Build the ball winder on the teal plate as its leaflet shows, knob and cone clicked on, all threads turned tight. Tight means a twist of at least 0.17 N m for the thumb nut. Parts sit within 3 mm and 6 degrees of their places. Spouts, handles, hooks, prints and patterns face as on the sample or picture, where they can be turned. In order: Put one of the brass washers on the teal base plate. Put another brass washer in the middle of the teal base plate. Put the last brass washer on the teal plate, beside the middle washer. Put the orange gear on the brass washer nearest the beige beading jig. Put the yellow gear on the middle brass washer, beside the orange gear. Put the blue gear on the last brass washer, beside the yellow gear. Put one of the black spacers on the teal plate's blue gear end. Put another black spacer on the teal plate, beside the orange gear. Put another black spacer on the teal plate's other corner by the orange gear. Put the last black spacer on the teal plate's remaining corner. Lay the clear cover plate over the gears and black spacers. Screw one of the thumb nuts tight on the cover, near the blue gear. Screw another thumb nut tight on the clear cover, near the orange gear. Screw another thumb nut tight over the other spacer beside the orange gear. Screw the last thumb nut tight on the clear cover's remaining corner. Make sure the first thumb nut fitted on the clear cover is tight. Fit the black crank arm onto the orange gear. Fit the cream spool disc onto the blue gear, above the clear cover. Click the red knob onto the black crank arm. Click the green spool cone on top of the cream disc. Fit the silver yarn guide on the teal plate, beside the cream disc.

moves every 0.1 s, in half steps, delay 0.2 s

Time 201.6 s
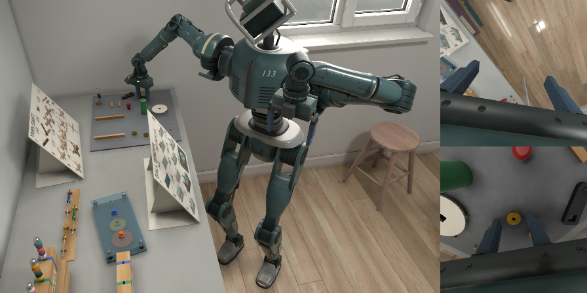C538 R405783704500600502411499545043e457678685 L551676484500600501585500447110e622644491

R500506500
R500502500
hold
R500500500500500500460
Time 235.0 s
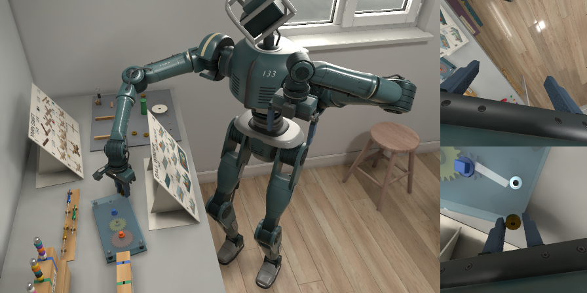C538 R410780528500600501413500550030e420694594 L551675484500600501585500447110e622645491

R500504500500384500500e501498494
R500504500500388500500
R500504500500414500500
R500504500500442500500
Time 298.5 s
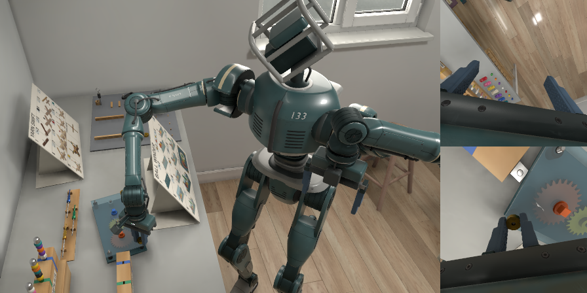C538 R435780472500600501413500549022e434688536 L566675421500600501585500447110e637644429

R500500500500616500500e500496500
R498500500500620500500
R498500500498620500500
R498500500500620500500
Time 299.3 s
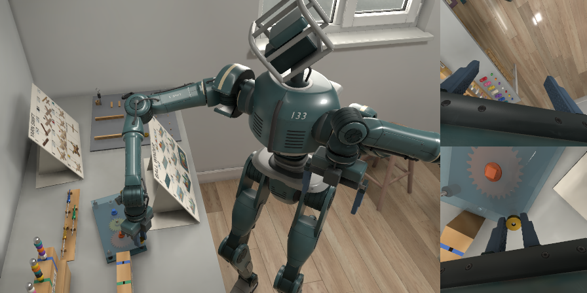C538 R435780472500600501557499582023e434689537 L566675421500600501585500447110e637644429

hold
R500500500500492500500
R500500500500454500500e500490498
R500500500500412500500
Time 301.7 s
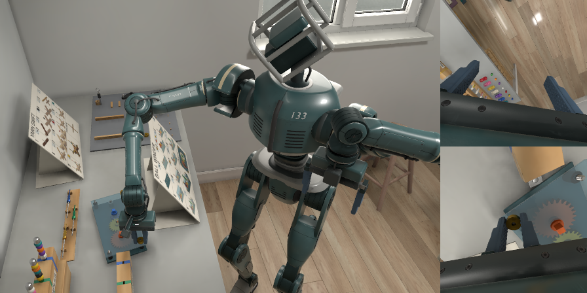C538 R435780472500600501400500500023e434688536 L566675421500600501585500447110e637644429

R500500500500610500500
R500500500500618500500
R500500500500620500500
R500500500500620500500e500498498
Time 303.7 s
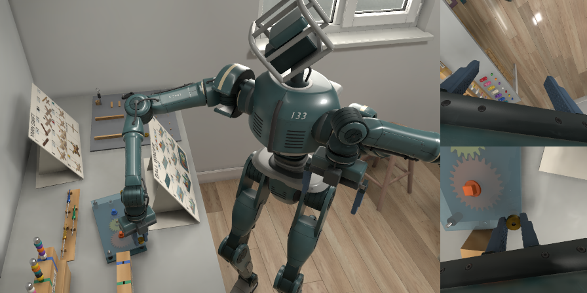C538 R435780472500600501586500552022e434689537 L566675421500600501585500447110e637644429

hold
R500500500500518500500
R500500500500534500500
R500500500500528500500
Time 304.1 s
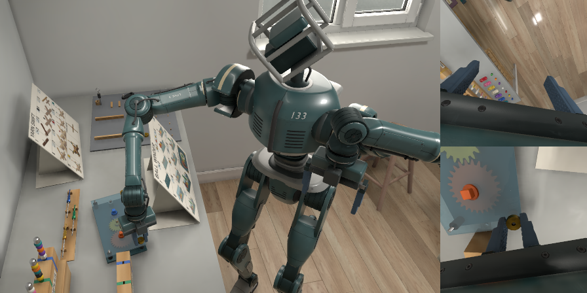C538 R435780472500600501588500547022e434689537 L566675421500600501585500447110e637644429

hold
hold
R500500500500502500510
R500500500500502500508
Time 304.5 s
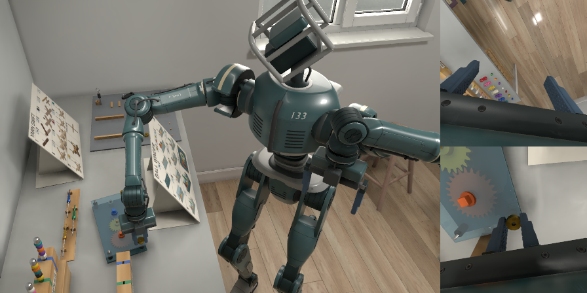C538 R435780472500600501594500533022e434690537 L566675421500600501585500447110e637644429

hold
hold
R500500500500492500500
R500500500500454500500
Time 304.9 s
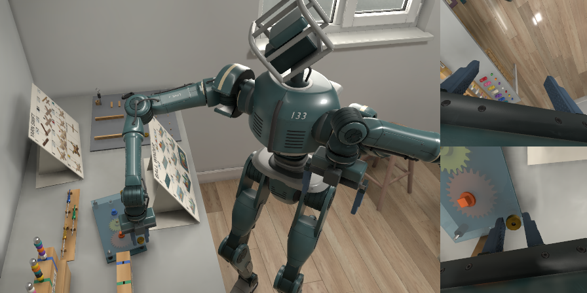C538 R435780472500600501595500532030e434690537 L566675421500600501585500447110e637644429

R500498500500412500500e500492498
R500498500500390500500
R500498500500384502500
R500500500500384500500
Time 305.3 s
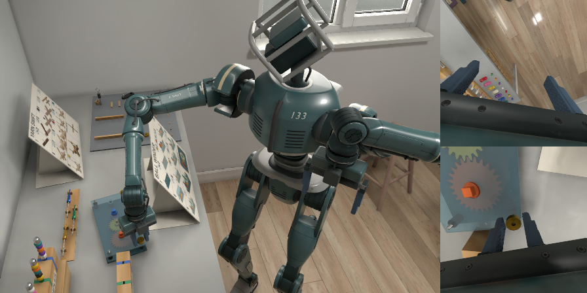C538 R435780472500600501580499560030e434689537 L566675421500600501585500447110e637644429

R500498500500392500500
R500498500500430500500
hold
hold
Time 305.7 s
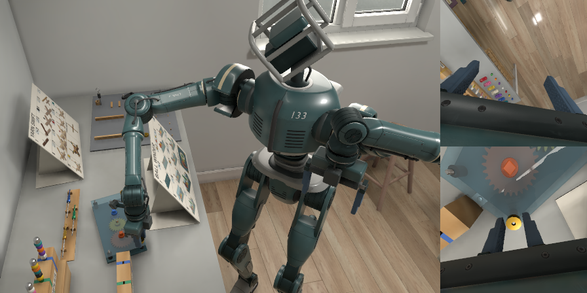C538 R435780472500600501512499599030e434689537 L566675421500600501585500447110e637644428

hold
R500500500500500500470
hold
hold
hold
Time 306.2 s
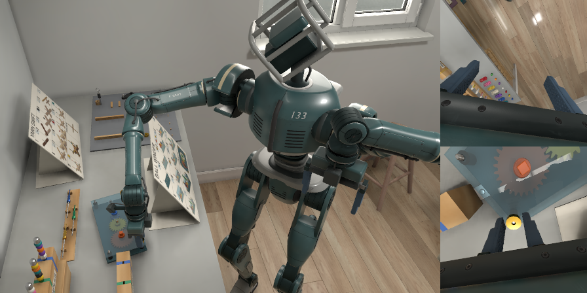C538 R435780472500600501500499600030e434689537 L566675421500600501585500447110e637644428

R500500500500508500500
R500500500500524500500e500494498
R500500500500536500500
R500500500500540500500
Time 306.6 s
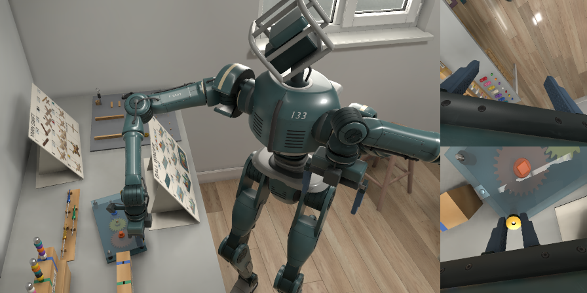C538 R435780472500600501501499600023e434689537 L566675421500600501585500447110e637644428

R500500500500530500500
R500500500500516500500
hold
hold
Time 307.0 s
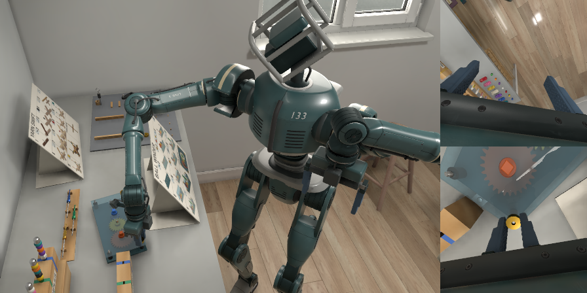C538 R435780472500600501526499597022e434688537 L566675421500600501585500447110e637644429

R500500500500544500500
R500500500500590500500
R500500500500500500500
hold
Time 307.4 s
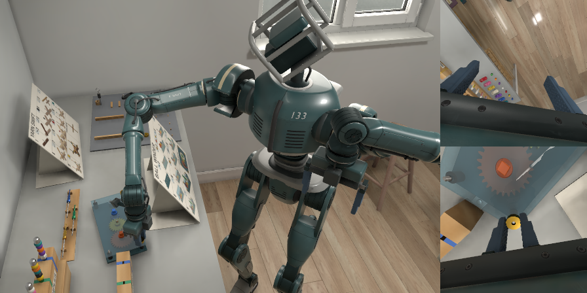C538 R435780472500600501537499593022e434688536 L566675421500600501585500447110e637644429

hold
hold
hold
R500500500500504500500
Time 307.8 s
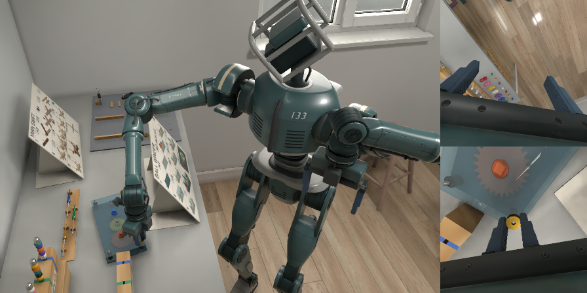C538 R435780472500600501536499593022e434689537 L566675421500600501585500447110e637644429

R500500500500522500500
R500500500500540500500
R500500500500534500500
hold
R500500500500506500500
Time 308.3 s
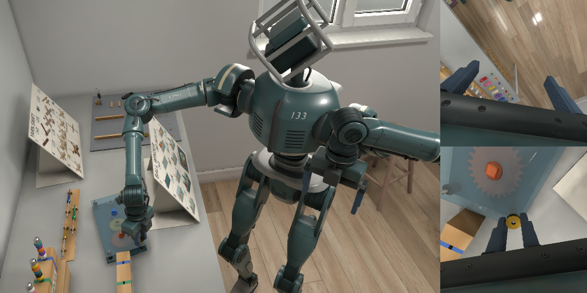C538 R436780472500600501550499586023e434689537 L566675421500600501585500447110e637644429

hold
hold
R500500500500504500510
R500500500500504500509
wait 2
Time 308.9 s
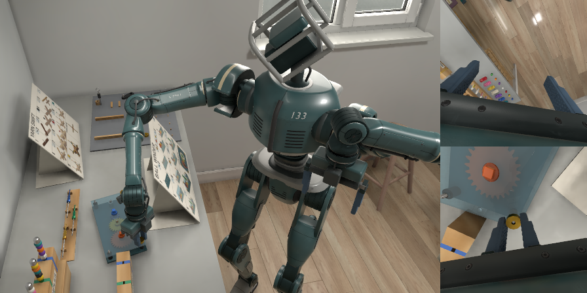C538 R436780472500600501553499585023e434689537 L566675421500600501585500447110e637644429

hold
hold
hold
hold
R500498500
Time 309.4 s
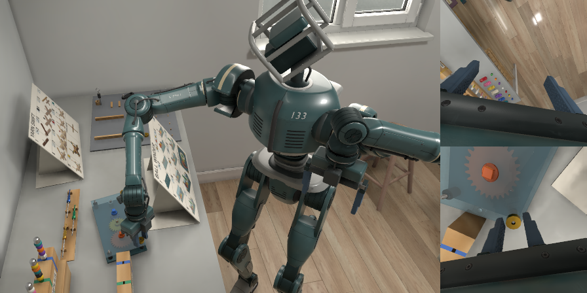C538 R436780472500600501554499584032e434689537 L566675421500600501585500447110e637644429

R500484500
R500466500500498500511
R500436500500492500500e494466513
R498412502500486500500e491454524
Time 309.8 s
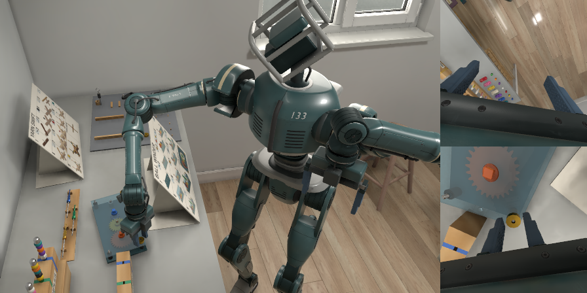C538 R436777472500600501554499584032e434689537 L566675421500600501585500447110e637644429

R497396507500482500500e492450527
R492394517500480500500
R483398533500480500500
R475414552502480500500
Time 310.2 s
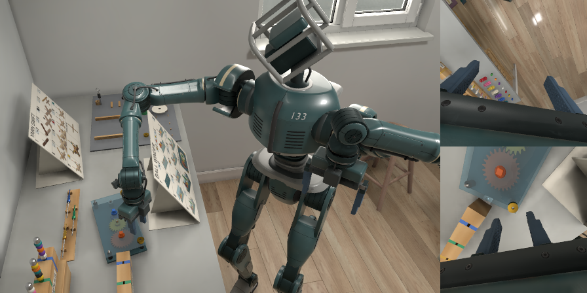C538 R435759472500600501545500589043e433681541 L566675421500600501585500447110e637645429

R464434570502480500500
R456456585500480500500
R452480596500480498500
R452498598500480500500
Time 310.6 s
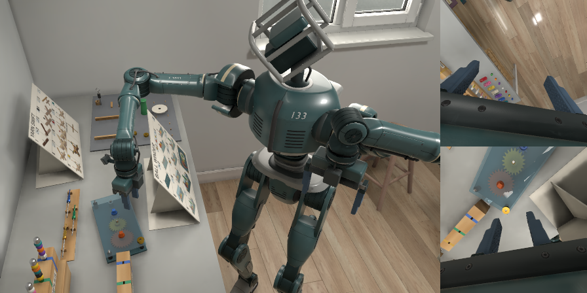C538 R429742484500600501531499595043e432674555 L566676421500600501585500447110e637644428

R452510598502480500500
R450514598502480500500
R450516598502480500500
R450516598500480500500
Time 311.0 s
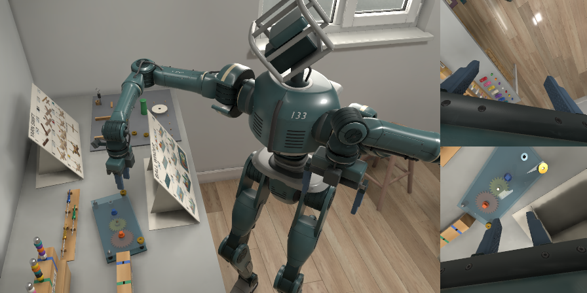C538 R420742505501600500517499599043e434676575 L566675421500600501585500447110e637644428

R450516598500480500500
R450516598500480500500
R452516598502480500500
R452514598500480502500
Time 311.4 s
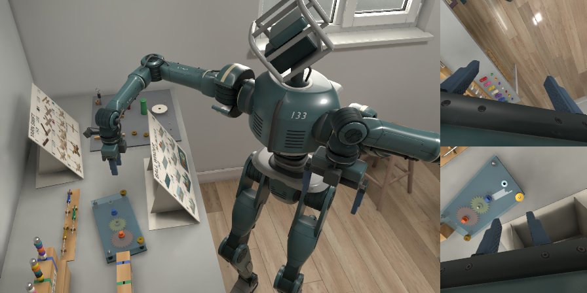C538 R409745526501600500503500600043e440679590 L566675421500600501585500447110e637644428

R450514598500480502500
R450516598500480500500e525512535 Le500500500
R450516596502478500500e522514527
R452516596500478500500
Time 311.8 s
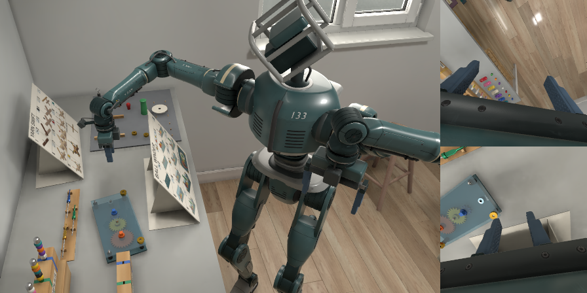C538 R399748547501600500488500599043e447680601 L566675421500600501585500447110e637644428

R452516598500480500500
R452514598500480502500
R456516600502480502500
R465516602502480500500
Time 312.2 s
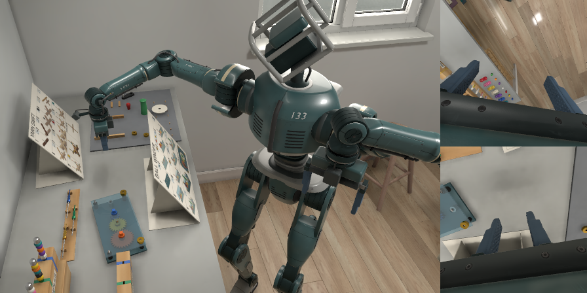C538 R390751568501600500474500597043e451682606 L566675421500600501585500447110e637644429

R479518606500480500500
R496518608500478502500e522512523
R518520607500478502500e536514535
R537520600500480500500e551512543
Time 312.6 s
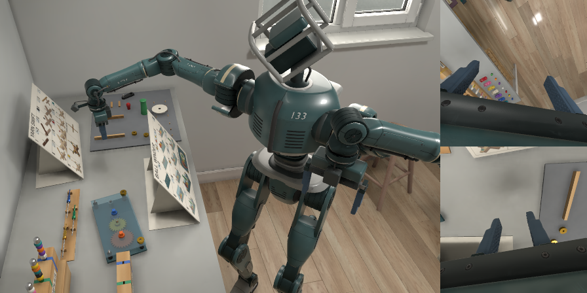C538 R384755589501600500460500592043e453682607 L566675421500600501585500447110e637644429

R558518590500480500500e564508551
R571518580500480500500e570508552
R580520573502480500500e576504549
R583524569502480500500e581504545
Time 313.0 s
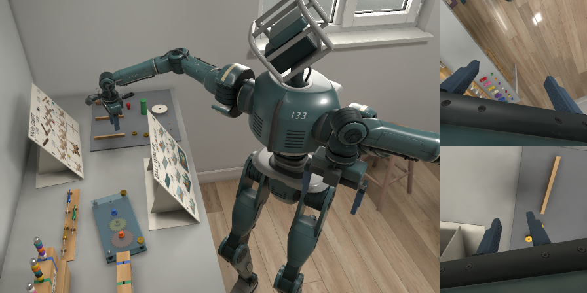C538 R393758609501600500447500585043e463684616 L566676421500600501585500447110e637644428

R582534563500480500500e578504537
R578546559500480500500e569510528
R562562547500480500500e545518516
R545572534500482500500e525526506
